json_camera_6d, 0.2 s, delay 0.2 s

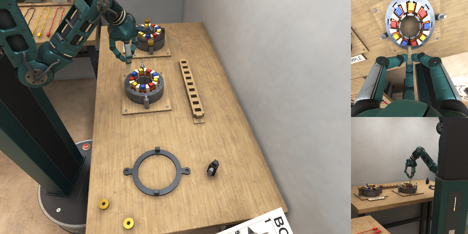R -176 -212 801, -5 62 78, -61 60 -52, 7, tips 0 -12 151, 10 6 152, -10 6 151. Base. Camera 665, 5 -62 -78
{"arm": {"position": [-0.176, -0.212, 0.801], "rotation": [0.792, 0.500, -0.351, -0.609, 0.602, -0.516], "gripper": 0.007, "thumb": [0.000, -0.012, 0.151], "index": [0.010, 0.006, 0.152], "middle": [-0.010, 0.006, 0.151]}, "base": [0.000, 0.000, 0.000]}

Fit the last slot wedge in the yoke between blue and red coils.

{"arm": {"position": [-0.180, -0.213, 0.803], "rotation": [0.762, 0.528, -0.374, -0.645, 0.579, -0.498], "gripper": 0.000, "thumb": [0.000, 0.002, 0.144], "index": [-0.007, -0.006, 0.140], "middle": [0.006, -0.004, 0.141]}, "base": [0.000, 0.000, 0.000]}
